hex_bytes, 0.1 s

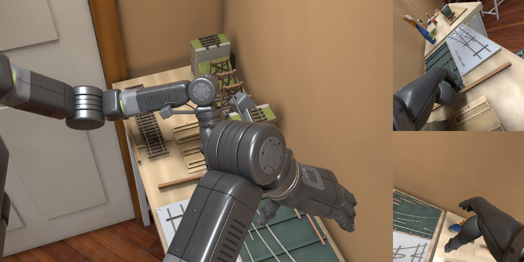R 154 604 351, 0 100 0, 99 0 15, 96, tips 15 -12 123, 21 106 124, 4 106 125, -13 107 122, -28 104 102. L 31 940 665, 1 100 0, -31 0 95, 4, tips 15 -35 125, 24 -54 126, 6 -54 125, -10 -40 59, -20 -38 54. Base. Camera 964, -1 76 65, 100 1 0

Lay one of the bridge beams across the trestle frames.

8008008008008008000008008008008008008008008008008008008008008008007FB8106ED800800800FFF800800800800800800800800800800800800800800800800800800
